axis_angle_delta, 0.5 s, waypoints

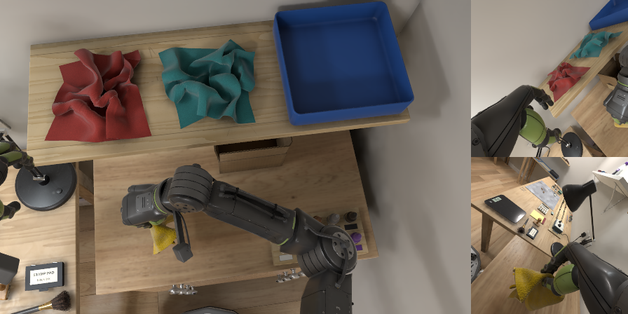R 462 -10 181, 2 0 -100, 15 99 0, 3, tips 12 31 125, 24 47 125, 7 51 126, -10 43 56, -22 42 51. L 501 135 441, 21 -3 -98, -92 34 -21, 48, tips 15 -15 124, 24 -78 125, 6 -78 125, -9 -41 66, -21 -39 60. Base. Camera 277 -144 1044, 31 -8 -95, -22 -98 1

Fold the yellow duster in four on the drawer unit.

right position: 0.4 1.5 -1.6; rotation: -0.04 0.24 0.97 3.4; gripper: 0.0; thumb: 0.6 3.5 -1.5; index: -0.6 -1.4 -0.7; middle: -0.2 -1.6 -1.0; ring: 0.0 0.0 0.0; little: 0.1 -0.1 0.0
left position: 0.0 0.0 0.0; gripper: 4.8; thumb: 0.0 0.0 0.0; index: 0.0 0.0 0.0; middle: 0.0 0.0 0.1; ring: 0.0 0.0 0.0; little: 0.0 0.0 -0.1
base: 0.0 0.0 0.0
